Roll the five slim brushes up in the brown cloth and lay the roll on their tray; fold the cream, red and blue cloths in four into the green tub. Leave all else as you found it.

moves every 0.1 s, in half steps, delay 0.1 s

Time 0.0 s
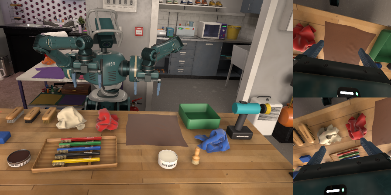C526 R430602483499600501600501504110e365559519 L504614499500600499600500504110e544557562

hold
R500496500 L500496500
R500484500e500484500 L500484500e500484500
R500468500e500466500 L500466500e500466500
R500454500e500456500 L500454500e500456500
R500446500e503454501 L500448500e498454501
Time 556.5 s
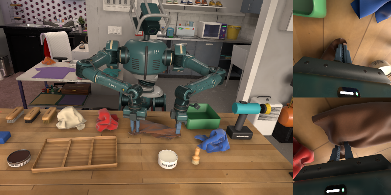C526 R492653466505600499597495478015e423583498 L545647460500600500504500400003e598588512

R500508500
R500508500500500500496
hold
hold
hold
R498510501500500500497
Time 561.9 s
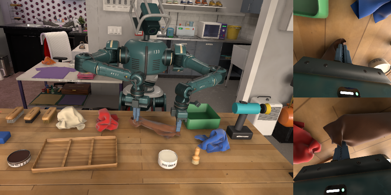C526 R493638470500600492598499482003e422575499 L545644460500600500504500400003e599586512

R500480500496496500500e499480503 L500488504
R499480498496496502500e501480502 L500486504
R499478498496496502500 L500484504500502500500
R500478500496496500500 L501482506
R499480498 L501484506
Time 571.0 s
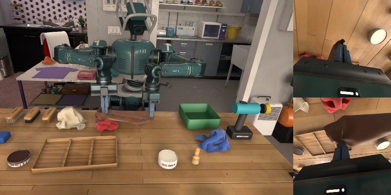C526 R458616445504598482598500521003e397566501 L510623456502600492520492402003e568576506

B500499500
B500499500
B500498500
hold
hold
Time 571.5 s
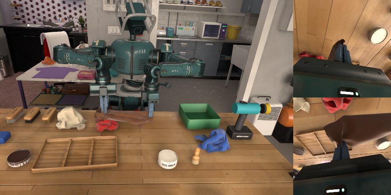C526 R457616445504598482598500521003e396566501 L509623456502600492520492402003e567576506

B500499500
B500497500
B500494500
B500492500
B500492500
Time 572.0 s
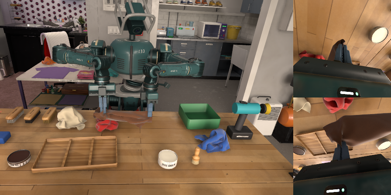C526 R456616445504598482598500521003e394566501 L507623456502600492520492402003e566576506

B500493500
B500495500
hold
hold
hold
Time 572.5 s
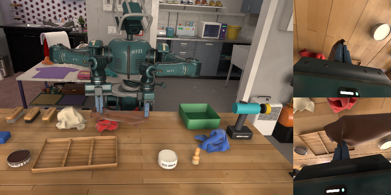C526 R453616445504598482598500521003e391566500 L504623456502600492520492402003e562576506

B500499500
hold
B500498500
B500498500
B500497500
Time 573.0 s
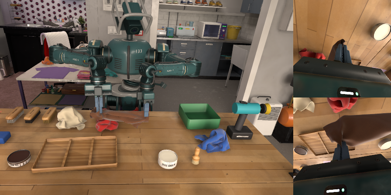C526 R452616445504598482598500521003e391566500 L504623456502600492520492402003e562576506

B500497500
B500497500
B500497500
B500497500
B500496500
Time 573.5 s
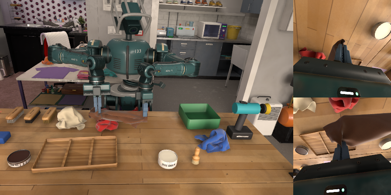C526 R451616445504598482598500521003e389566500 L502623455502600492520492402003e560576505

B500496500
B500495500
B500495500
B500495500
B500496500
